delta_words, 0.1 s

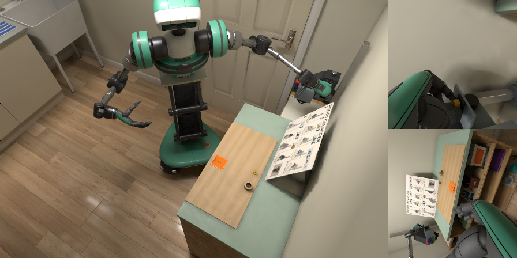R -294 961 812, 90 -16 39, 40 65 -65, 96, tips 15 -12 123, 21 106 124, 4 106 125, -13 107 122, -28 104 102. L 719 1113 1040, 46 76 45, -72 2 69, 3, tips 16 -35 123, 16 -62 125, 6 -44 69, -9 -40 61, -21 -40 55. Base. Camera 2064, -3 81 59, 100 4 0

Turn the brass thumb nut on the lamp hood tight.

R right 0t500500500i500500500 L left 1 cw 10 close 3t501479492i504524490m500500498r499500498l500500498 B500500500
